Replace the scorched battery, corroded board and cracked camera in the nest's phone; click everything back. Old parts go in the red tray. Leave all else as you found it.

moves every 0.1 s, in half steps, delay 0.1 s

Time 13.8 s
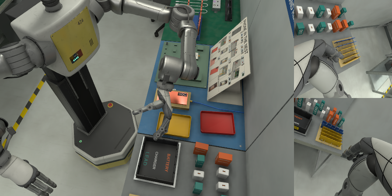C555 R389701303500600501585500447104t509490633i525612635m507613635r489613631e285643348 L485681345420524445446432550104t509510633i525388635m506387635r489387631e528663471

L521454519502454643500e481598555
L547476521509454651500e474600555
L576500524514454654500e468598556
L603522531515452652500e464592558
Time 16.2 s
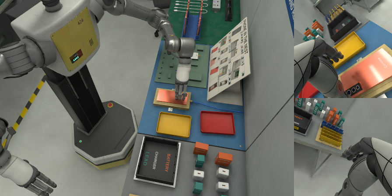C555 R389701303500600501585500447104t509490633i525612635m507613635r489613631e285643348 L527740428502600496520503598104t509510633i525388635m506387635r489387631e502706534

hold
hold
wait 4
L498498503
hold
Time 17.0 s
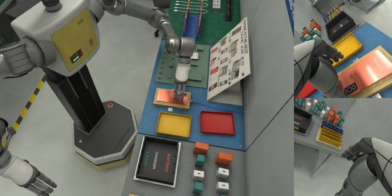C555 R389701303500600501585500447104t509490633i525612635m507613635r489613631e285643348 L526741429500600498520502598104t509510633i525388635m506387635r489387631e502706534

hold
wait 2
Lr499517501
Lr499546491
Li501500500r500566460
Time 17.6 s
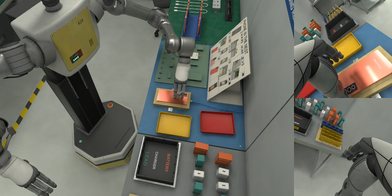C555 R389701303500600501585500447104t509490633i525612635m507613635r489613631e285643348 L526741429500600498520502598104t509510633i525388635m506387635r488390632e502706534

Lr501550443
Lr502522452
Lr501503477
Lr500500493
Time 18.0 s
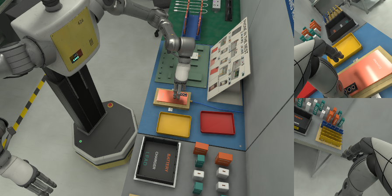C555 R389701303500600501585500447104t509490633i525612635m507613635r489613631e285643348 L526741429500600498520502598104t509510633i526388635m506387635r489457579e502706534

Lr500500498
R499500502 Lr500500499
R497502500500502500500
R495508497501506498500e500514500
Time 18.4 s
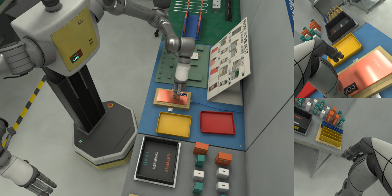C555 R389701303500600501585500447104t509490633i525612635m507613635r489613631e285643348 L526741429500600498520502598104t509510633i526388635m506387635r489457572e502706534

R493514495504508498500e498528499
R495520494505510496500e499536502 Le501500498
R494526491505514496500e502546501
R496534492506516495500e503556502
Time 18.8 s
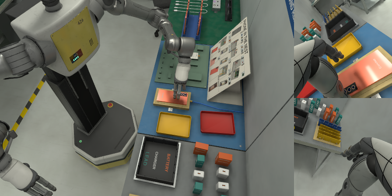C555 R388705301502600504581501441104t509490633i525612635m507613635r489613631e285648348 L526741429500600498520502598104t509510633i526388635m506387635r489457572e502706534

R500544493509518494500e503560502
R508552496510520492500e510570500
R516558499512520494500e517580497
R525566506513518495500e524592497
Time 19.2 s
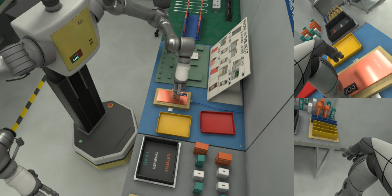C555 R390716300508599511572502431104t509490633i525612635m507613635r489613631e286661349 L526740429500600498520502598104t509510633i526388635m506387635r489457572e502706534

R539572510515518493500e535600495
R555576519516516492500e545600492
R573578529517514493500e557604489
R590578539517512493500
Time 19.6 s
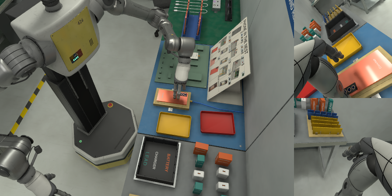C555 R400732303515597522563508423104t509490633i525612635m507613635r489613631e293682348 L526741429500600498520502598104t509510633i526388635m506387635r489457572e502706534

R608574549517508493500
R626566561516506494500
R640556576513502495500e615594478
R650542589511496495500e625580478
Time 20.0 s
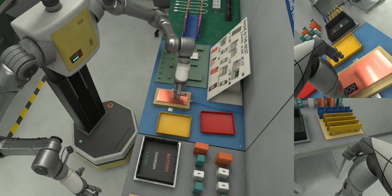C555 R426748315520592533559516421104t509490633i525612635m507613635r489613631e312705344 L526741429500600498520502598104t509510633i526388635m506387635r489457572e502706534

R657530603508492496500e639572480
R658518619505490496500e648560482
R653506634500486497500e654546486
R640496645492480497500e654534493
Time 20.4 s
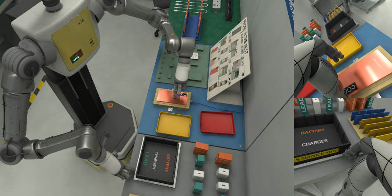C555 R460755339519590539564519425104t509490633i523609636m506612635r489613631e342721339 L526741429500600498520502598104t509510633i526388635m506387635r489457572e502706534

R629492657486474495500i505512497e654524501
R631488665483466493500i509524495m509516499r502510498e655512502 L507504500
R496510468505502503500t500503501i511532494m513521498r504502499e472494495 B500500500
Ri514540492m517527497r508505498
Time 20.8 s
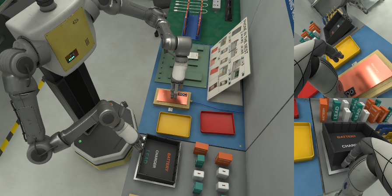C555 R473751366518594529565510425079t509490633i517581639m495590637r481606633e370728342 L522739429501600498521502598104t509510633i526388635m506387635r489457572e502706533

Ri512539489m512524495r506501499
R515496493i511538487m509523495r503500500 L495496497
R521498495502484497500i512538487m510524495r501499500
R515494493i513536487m511524494
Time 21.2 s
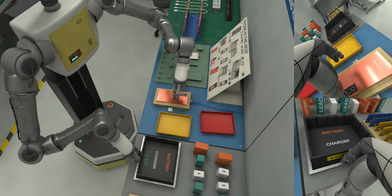C555 R467755354517593533560517422089t509493634i521594639m504602636r489611631e360727342 L525740429500600498521502598104t509510633i526388635m506387635r489457572e502706534

R504490491i513533488m512524494
R494488491i514531489m512523494
R485486490i512527489m510521494
R480480493498492496500i509524490
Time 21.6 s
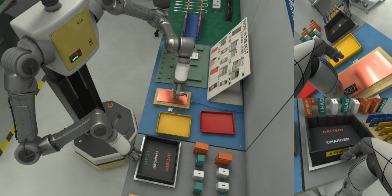C555 R464753354516592534562517424098t509493634i528602638m511613635r489610631e356726340 L525740429500600498521502598104t509510633i526388635m506387635r489457572e502706534

R481468499495490494500i507520491m505511496
R484454508490488493500i504514493m502504499
R488440521489486492500i501509494m499497501
R495438535487482491500i499506495m492487504
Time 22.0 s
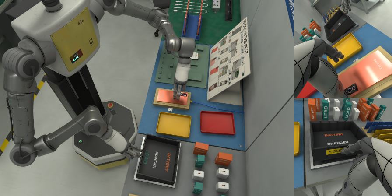C555 R461746355518593531568511427104t509493634i534616633m517626630r489610631e353723339 L526741429500600498521502598104t509510633i526388635m506387635r489457572e502706534

R503446551482480490500i493497501m491485505
R513466568482480490500i492491504m492488503e539512508
R525488583481480489500i493489506e547524523
R529502594482480487500e551532536
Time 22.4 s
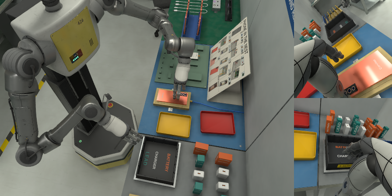C555 R464736367521595521577497437103t509493634i527614633m507611635r489610631e358724338 L525740429500600498521502598104t509510633i526388635m506387635r489457572e502706534

R531506598484478488500e552532541
R533508596484478488500e552528541
R531506595482480487500e552524541
R529506594484480488500e552520541
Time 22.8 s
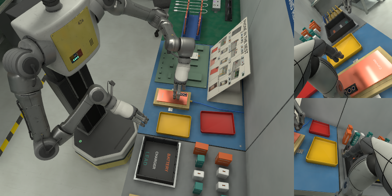C555 R471738388527596511585481451100t509493634i525609636m507610635r489610631e369731347 L525741429500600498521502598104t509510633i526388635m506387635r489457572e502706534

R531506595484480488500e553516540
R531508595484478488500
R532506593484478488500
R530506592484480488500e556508539
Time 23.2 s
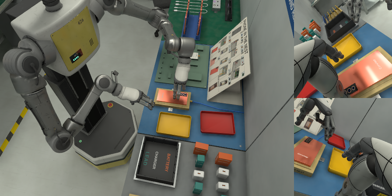C555 R479739408535594502589468468100t509493634i525609636m507610635r489610631e381735357 L526741429500600498521502598104t509510633i526388635m506387635r489457572e502705534

R529506591484480488500e555504536
R525506576485482490500e546502532
R517504556490488493500e535500523
R509502533495492497500
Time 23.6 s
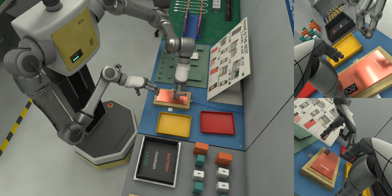C555 R486740426542591495589458485100t509493634i525609636m507610635r489610631e392737366 L526741429500600498521502598104t509510633i526388635m506387635r489457572e502706534

R504500512
R499498502
R497498498501500498500
hold
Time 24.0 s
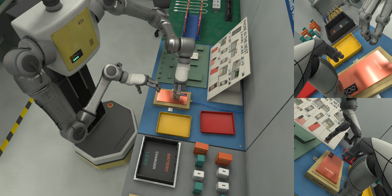C555 R487741429543590495589457488100t509493634i525609636m507610635r489610631e395737368 L526741429500600498521502598104t509510633i526388635m506387635r489457572e502706534

hold
R497498500m500498500
Rt500499500i498501500m499484499r499491501
Rt500498499i495502499m499453482r498462494
Rt500497499i493503498m499445461r499440470
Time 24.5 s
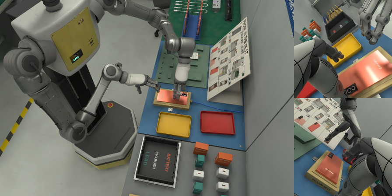C555 R487741429543590495589456488096t509492634i524609636m506600634r488605632e395737367 L526741429500600498521502598104t509510633i526388635m506387635r489457572e502706534

Ri494503498m501458449r501446444
hold
Rm501495483
Rm500499495r501499493
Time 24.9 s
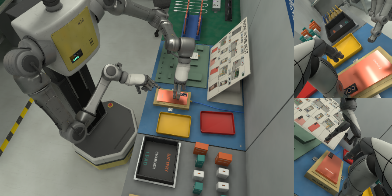C555 R487741429543590495589456488071t509490633i517607636m507548583r489543578e395737367 L526741429500600498521502598104t509510633i526388635m506387635r489457572e502706534

Rr501501495
R500500500t501506501i499500500m500500499 L496502499t501495501i500504501m500504500
R507506500500502500500t501509501i499496500r500501497 L492506497t501493501i500508501m500507500
R512508501t502512501i500493500 L490510498i500505500m500510500
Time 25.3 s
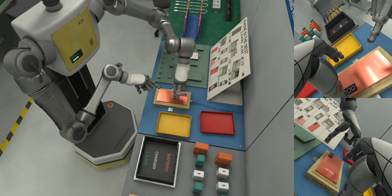C555 R487741429543590495589456487067t509493634i516607636m506547580r490544572e395737367 L525741429500600498521502598101t509507634i526390636m506389635r489457572e502706534

R512510501500502500500t502511500i500491499 L488512496t501496500i500503500m500505500
R510510500500502500500t502510498i500491499 L488512496t501497500i500503500m500504500
R510508500500502500500t502510495i500491496 L489510495t501497500i500504500
R512508501500502500500t502510492i500490493 L491510496t500493501i500504500m500505500r500500499
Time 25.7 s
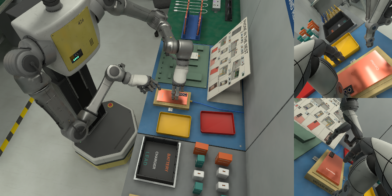C555 R490743430543590494589457486047t512507633i516595635m506547580r489544571e396737369 L523744428500600498521502598088t510501634i526396636m506397635r489457572e501708533

R512510501500502500500t503510490i500490490 L490512498t500500499i500499500m500501500r500500499
R512510501500502500500t502510493i500490492 L490512498t500498500i500501500m500502500
R512508501500502500500t502509496i501491495 L488512496t500502499i500500499m500498500r500500501
R512510501500502500500t501507499i501490498 L488512496t500501500i500501500r500500501
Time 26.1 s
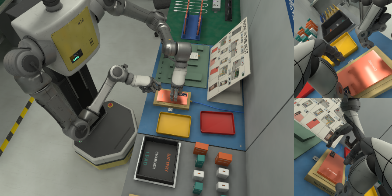C555 R493746430542590493589457484028t515520623i516581625m506547580r489544571e397737370 L522747427500600498521502598083t511499634i526398636m506400635r489457571e499709533

R512510501500504500500i501491499 L488512496
R512508501t500503500i500495500 L489512495
R512508501500502500500t501503500i501495500 L491512496
R510510500500502500500t501504500 L491508499
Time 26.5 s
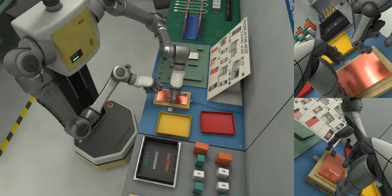C555 R497748430542591492589457483017t516526622i518573624m507547580r489544571e399737372 L520750427500600498521502598085t510500634i526398636m506398635r489457572e498711533

R510510500500502500500t501505500
R507506500500502500500t501502500i500499500e512496501 L496498499
Rt500505498i500495498m500500499r500500499
Rt500502500i499499500m500500501r500499500
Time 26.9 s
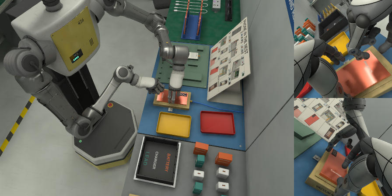C555 R499750430541591492589458481012t516530622i518570624m507547580r489544571e401737373 L519751427500600498521502598085t510500634i526398636m506398635r489457572e497712533

Rt500504499i500497499m501500500r500500499
Rt500507499i501494498m500500497r500500497
Rt500500501i500501500m500501500r500500501
Rt500498501r500500501
